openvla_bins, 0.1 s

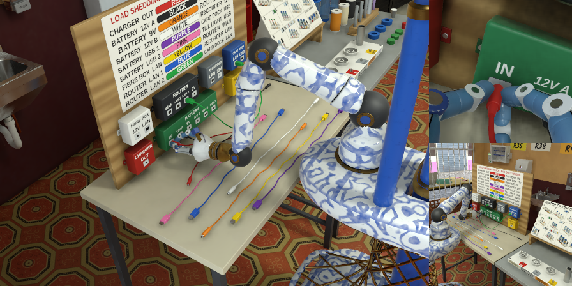R -130 -1 1539, -84 -16 51, 53 -35 77, 3, tips 0 -16 146, 5 5 144, -5 4 142. Base. Camera 975, -8 -80 -60

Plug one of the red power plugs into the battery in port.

128 129 129 128 128 128 24 128 128 128 128 128 128 128 128 128 128 128 128
